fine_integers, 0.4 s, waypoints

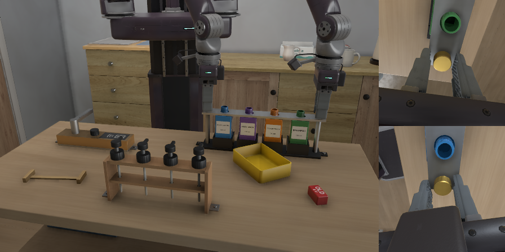R 409 121 132, -1 -2 -100, 100 -1 -1, 34. L 480 430 131, -1 -1 -100, -97 22 1, 33. Base. Camera 1367 83 453, -93 -2 -38, -1 100 -2
40856,12122,13229,22326,22027,-289,3354,48018,42982,13145,19457,-24416,51,3303,0,0,0

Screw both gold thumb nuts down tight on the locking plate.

40886,12149,13281,10499,29569,-238,3354,47953,42988,13113,28208,-13568,1,3303,9,-8,13
